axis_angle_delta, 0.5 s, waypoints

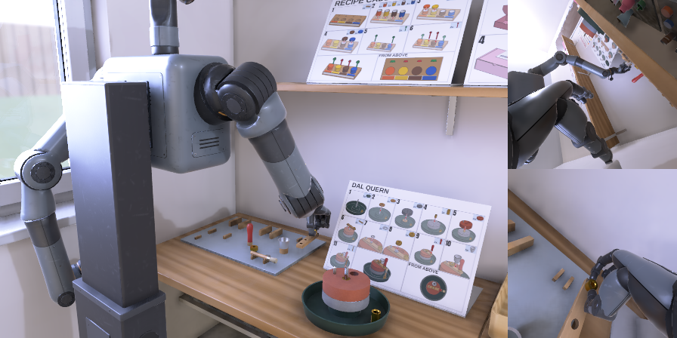R 632 -50 56, 3 1 -100, 99 13 3, 7, tips 17 29 108, 25 60 109, 6 45 64, -13 42 57. L 91 266 114, 88 34 32, -28 93 -22, 96, tips 17 13 122, 29 -106 123, 6 -107 125, -18 -107 121. Base. Camera -547 -792 614, 73 64 -23, 66 -75 0

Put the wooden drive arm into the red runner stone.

right position: -4.1 5.9 3.5; rotation: 0.07 0.10 -0.99 11.4; gripper: 0.0; thumb: 0.2 1.0 -0.4; index: -0.1 -1.0 -0.5; middle: 0.0 0.0 0.0; ring: 0.0 0.1 -0.1
left position: 0.0 0.0 0.0; index: 0.0 0.0 0.0; middle: 0.0 0.0 0.0
base: 0.0 0.0 0.0
